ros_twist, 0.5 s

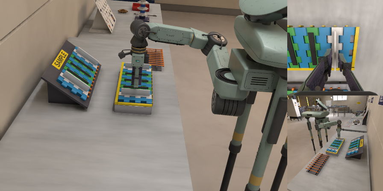R 575 -246 117, 0 0 -100, 0 100 0, 16. Base. Camera 572 1105 769, -2 -88 -47, -100 -1 7

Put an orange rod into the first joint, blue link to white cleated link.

twist: {linear: {x: 0.000, y: 0.000, z: 0.002}, angular: {x: 0.00, y: 0.00, z: 0.00}}
gripper: {position: 0.016}
cmd_vel: {linear: {x: -0.002, y: -0.010}, angular: {z: 0.000}}
